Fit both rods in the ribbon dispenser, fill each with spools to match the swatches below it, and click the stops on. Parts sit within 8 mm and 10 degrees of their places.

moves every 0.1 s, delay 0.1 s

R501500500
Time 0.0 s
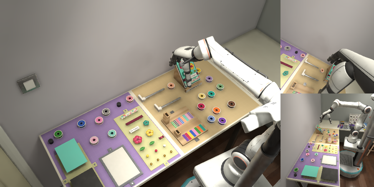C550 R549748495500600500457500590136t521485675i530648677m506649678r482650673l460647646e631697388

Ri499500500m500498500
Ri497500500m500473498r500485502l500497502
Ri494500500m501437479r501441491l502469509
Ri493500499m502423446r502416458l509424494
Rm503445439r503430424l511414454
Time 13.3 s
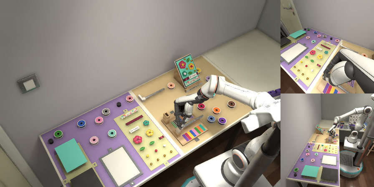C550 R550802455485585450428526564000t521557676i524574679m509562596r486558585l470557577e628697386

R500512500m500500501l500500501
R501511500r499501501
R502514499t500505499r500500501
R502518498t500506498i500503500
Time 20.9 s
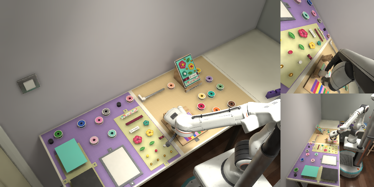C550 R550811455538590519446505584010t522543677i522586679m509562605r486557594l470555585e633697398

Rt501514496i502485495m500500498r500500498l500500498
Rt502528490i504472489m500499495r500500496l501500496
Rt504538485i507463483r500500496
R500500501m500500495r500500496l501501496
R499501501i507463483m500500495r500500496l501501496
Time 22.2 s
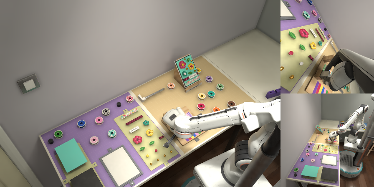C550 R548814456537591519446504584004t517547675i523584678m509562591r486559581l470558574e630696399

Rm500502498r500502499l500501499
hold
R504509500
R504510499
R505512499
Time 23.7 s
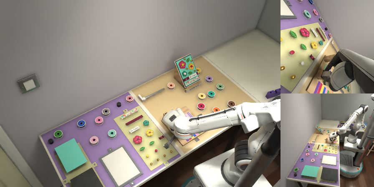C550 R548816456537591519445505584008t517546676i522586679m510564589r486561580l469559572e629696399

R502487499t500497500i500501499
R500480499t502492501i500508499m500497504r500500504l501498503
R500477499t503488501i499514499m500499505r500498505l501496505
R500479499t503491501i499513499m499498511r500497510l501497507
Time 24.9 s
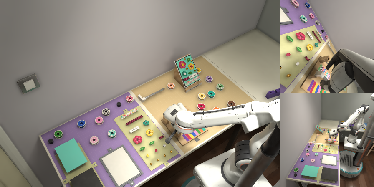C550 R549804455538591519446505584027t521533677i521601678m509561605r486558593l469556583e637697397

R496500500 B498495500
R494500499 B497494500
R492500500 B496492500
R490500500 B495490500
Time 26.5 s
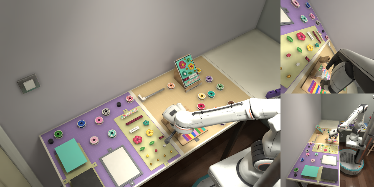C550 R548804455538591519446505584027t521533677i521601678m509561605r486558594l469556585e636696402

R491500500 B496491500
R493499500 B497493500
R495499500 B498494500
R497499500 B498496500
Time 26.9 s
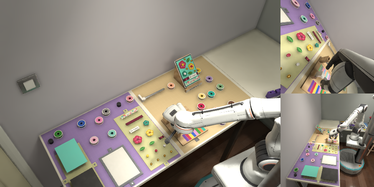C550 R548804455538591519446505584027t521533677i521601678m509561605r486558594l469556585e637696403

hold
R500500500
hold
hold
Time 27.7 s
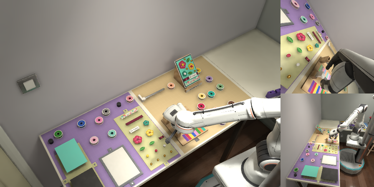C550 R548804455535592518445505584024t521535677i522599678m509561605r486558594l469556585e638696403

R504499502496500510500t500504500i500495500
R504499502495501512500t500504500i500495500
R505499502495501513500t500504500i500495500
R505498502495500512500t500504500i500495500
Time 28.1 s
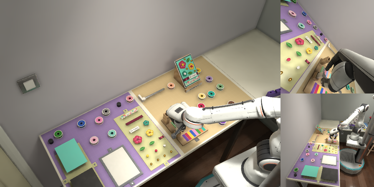C550 R549804455520597511445502584016t522540677i522593678m509562605r486558594l469556585e646696402

R505499502495500512500t500504500i500495500
R505500502495500511500t500504500i500494500
R504500502496500509500t500504500i500494500
R503499502498501506500t499504500i500494500
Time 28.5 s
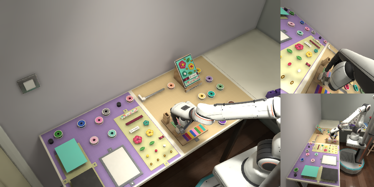C550 R549805456504600504445498583008t522545677i522587678m509562605r486558594l469556585e656696398

R502499501499501504500t500504500i501494500
R501499500499500502500t500504500i501495500
Rt500504500
R501499501t500504500
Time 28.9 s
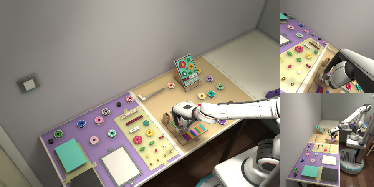C550 R549804456499600502446497584000t522550677i523580679m509562605r486558594l469556585e659697397

Rt500502499i500497499
R501500501t500501500i500499500
R501504501t500501500
R501507502i500501500
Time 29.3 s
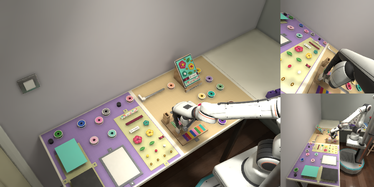C550 R550805456499600502446497584000t522553676i523578678m509562605r486558594l469556585e659697397

R501509501
R501510499
R502512498t500501500
R503514498
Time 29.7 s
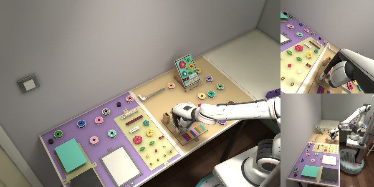C550 R549808456498600502446497584000t522554676i523578678m509562605r486558594l469556585e658696397

R504513499t500502499i500498499l501500499
R503512499t501506498i501494498m500500497r500500497l501500497
Rt501510497i502490497m500499495r500500496l501501496
Rt501514496i502486496r500500496
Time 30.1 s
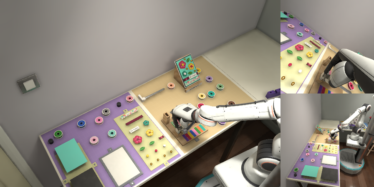C550 R549809456498600503445496584000t522556675i523577677m509562604r486558592l470556583e657696398

Rt501515495i502484494m500500495r500500496l501501496
R503511499t501513496i502486495m500500495r500500496
R504514499t501509497i502490496r499500496l500501497
R504515499t500506498i501493497m500500496r499501496l500501497
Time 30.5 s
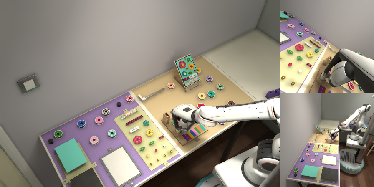C550 R549810456498600503446496584000t522557676i523576678m509562597r486557587l470557578e657696398

R504514499t500503499i501496498m500500496r500501496l500501497
R504515499t500502499i500497499m500500496r500501496l500501497
Rt500503499i501495499m500501497r500501497l500501497
Rt501507498i502491497m500501497r499502498
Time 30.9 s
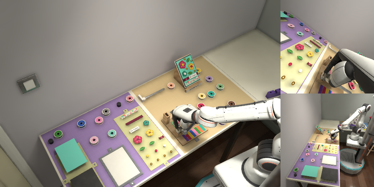C550 R549811456497600503446496584000t522557675i523577677m509562593r486558582l469558574e656696398

Rt501510497i502489496m500501497r499502498
R503513499i502490496m500501498
R502506499t500509497r500502499
R501496500i501491497r500501499
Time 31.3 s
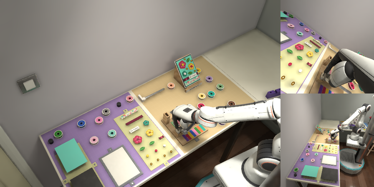C550 R550811456498600503446496584000t522557675i524577677m509563590r485560580l469559573e656696398

R500485500t500500499i500498499m500500503r500499502l501499502
R499475502499500501500t500486501i499512500m500496506r500496505l502496504
R495475510498500503500t500475502i498524501m500499513r500497508l501497510
R489480519496500506500m500499511r500499507
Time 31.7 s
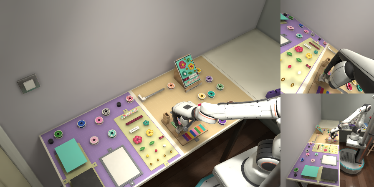C550 R549804457497600502446497584000t522551675i523582677m509561595r486558584l470556576e659697397

R483486528495501508500i499513501r500500504l500500506
R480489535495501509500t500496500i499504500m500500503r500500503
R476493541495501509500m500500502r500500503l501500502
R474497544495501509500r500500503
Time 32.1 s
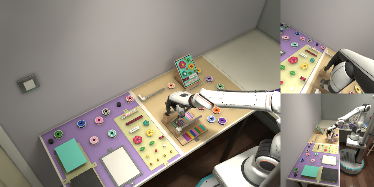C550 R540798469486599494446498584026t522533677i522600678m509561604r486557590l469555583e653696397

R473502545495501509500r500500503
R473505545495501510500
R475510543496501510500
R477513541496502509500
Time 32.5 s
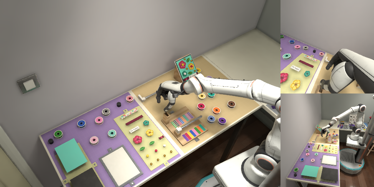C550 R527799487474595485447499585027t522533677i521600678m509561605r486557594l470556585e638696409

R478516540496502509500
R478519538496502509500
R478521536496502509500
R478523535496502510500
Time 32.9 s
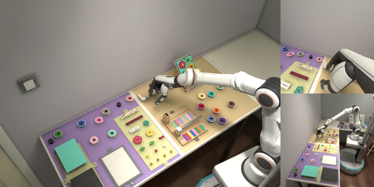C550 R517806504463590479448499586027t521533677i521600678m509561605r486557594l470556585e625701424

R479523533496502510500
R482520529495502510500
R486516522495501510500
R492510514497501508500
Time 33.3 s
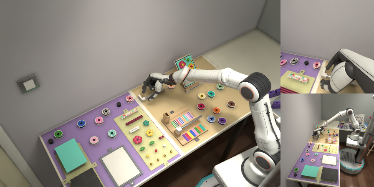C550 R507815518451583472449499586027t521533677i521600678m509561605r486557594l470556585e615711439

R496505507498501506500
R498501501499501503500
R500500499
hold
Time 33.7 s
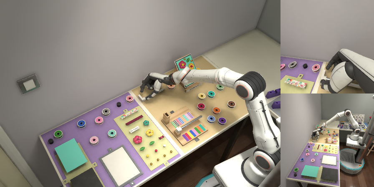C550 R505817521446579470450499587027t521533677i521600678m509561605r486557594l470556585e613715445

hold
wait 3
R501498499
hold
hold
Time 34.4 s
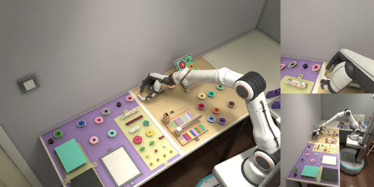C550 R505817520446579471450498587027t521533677i521600678m509561605r486557594l470556585e613715445

hold
R502506499
R503513499t500503500i500498500
R502517499t500505500i500496500
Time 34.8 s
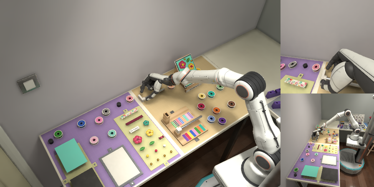C550 R505819520446579471450498587026t521533677i521600678m509561605r486557594l470556585e613715445

R500516499t500505500i500496500
R499513498t500505500i500495500
R499509498t500504500i500495500
R500503498t500504500i500495500
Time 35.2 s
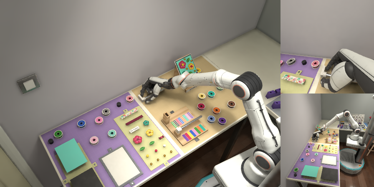C550 R505825520446579470450498587018t522539677i522595678m509561605r486557594l470556585e611717447

Rt500504500i500495500
Rt499504500i500495500
Rt499504500i500495500
Rt499505500i500495500
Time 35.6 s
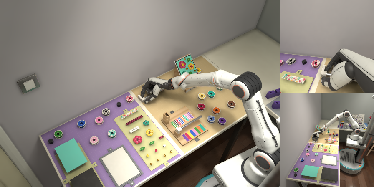C550 R505826520446579471450498587011t522544677i522589678m509561605r486557594l470556585e610718447

Rt499505500i500495500
Rt499505500i501494500
Rt500509497i502490497m500500498r500500498l500500499
R501500500t501519493i503481493m500500496r500500496l500500496
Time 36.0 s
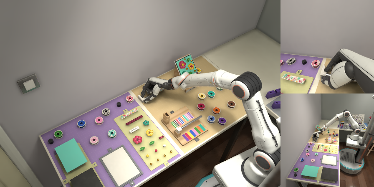C550 R505826520446579471450498587006t522546678i522586679m509561605r486557594l470556585e610718447

Rt502524491i504478491m500499495r500500496l501500496
R501499500t500517495i502486495m500500495r500500496l501501496
R501496500t500512497i502490497m500500495r500500496l501501496
R501493500m500500496r500500496
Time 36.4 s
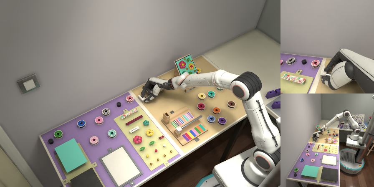C550 R505826520446579471450498587004t522547676i523585678m509561600r486557589l470556580e610718448

R501485500m500500496r500501496l500501497
R501478499m500500496r500501496l500501497
R501476498497500498500t501513496i501488496m500500496r500501496l500501497
R502480497493500495500m500500496r499501496l500501497
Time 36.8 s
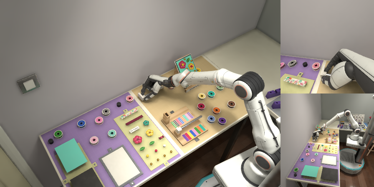C550 R505819519446579470451499587005t522547677i523585678m509562594r486558584l470558576e612716446

R504481496490499494500t502517494i502484494m500501496l500501497
R506481494489499492500t502520493i503481493r499502498l500501498
R508481493488499491500t502522493i504478492m500502498l500501499
R510480490486499490500t502525492i504476491r500502499
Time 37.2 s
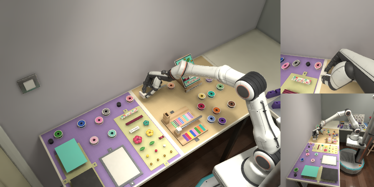C550 R507812517454578458451517586005t522548676i522585678m510563590r486559580l469559573e613714444

R513481488485499489500t502526491i504475490r500502499
R514482486485498489500t503526491
R515483485485498489500
R515484484484498489500
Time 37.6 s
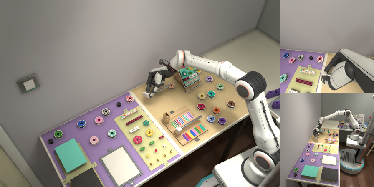C550 R513804511466574441455542579005t522548676i522585678m510564589r486561579l469560572e613715445

R516485482484498489500
R516487481484498489500
R517488481484498490500
R517490481484498490500
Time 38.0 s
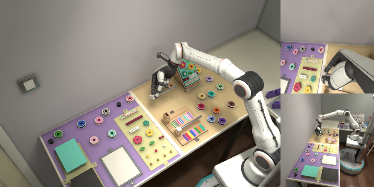C550 R520798502477563426464565567005t522548676i522585678m510564589r486561579l469560572e612717447

R517491480484497489500
R517494480484497489500
R517496480484497490500
R516499481484498490500
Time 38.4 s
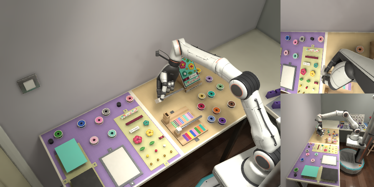C550 R528794493487548413475583550005t522548676i522585678m510564589r486561579l469560572e610720451

R515501482483498490500
R514504483483497490500
R513507484483497490500
R511509485484498490500
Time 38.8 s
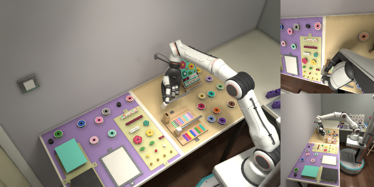C550 R534794486494528404489595529005t522548676i522585678m510564589r486561579l469560572e607726455

R509511488484498490500
R506509491486498492500
R503508494490498495500
R502503496495498498500
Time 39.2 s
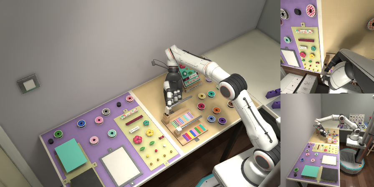C550 R537797482497509400502600509005t522548676i522585678m510564589r486561579l469560572e603734461

R501501498498499500500t503523492i504478492
Rt502515495i503485495m500500499l500500499
Rt501511497i501489497
Ri501489497
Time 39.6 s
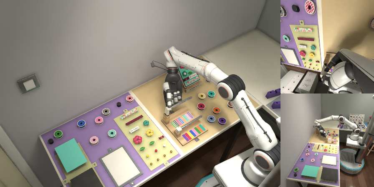C550 R537798481498506400503600506005t522548676i523585678m510564589r486561579l468560572e602737462

R502500500500500498500l501500500
R501501501501500497500
R501504501
R501506500500499499500
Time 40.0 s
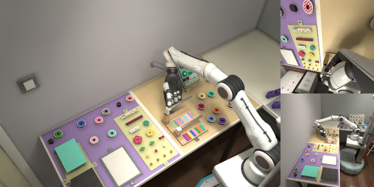C550 R537798482498507400506600507006t522547676i522585678m510564588r486561579l469560572e602738462

R502507500
R501506499500500500500
R501505499
R502506499t502514496i502489496
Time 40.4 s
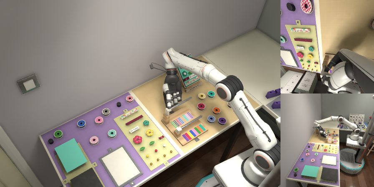C550 R537801482499507400506600506007t522546677i522584678m510564588r486561579l469560572e601740463

R502508499t503518495i502487496m499500501
R501508499t503523493i502487495
Rt505528491i502487495
Rt507531490i502487495
